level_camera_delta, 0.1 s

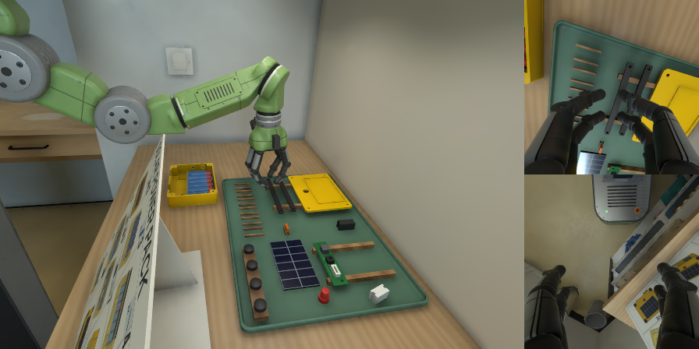R -382 275 81, 0 100 0, 63 0 78, 126, tips 18 -74 147, 18 74 147, -18 74 147, -18 -74 147. L 32 370 647, 5 100 2, 90 -5 43, 17, tips 19 16 147, 18 -17 147, -18 -17 146, -18 17 146. Base. Camera 1237, 2 49 87, 100 -5 0

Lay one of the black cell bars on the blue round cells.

R500500500500500500500 L512502507501523498501i500500500m500500500r500501500 B500500500
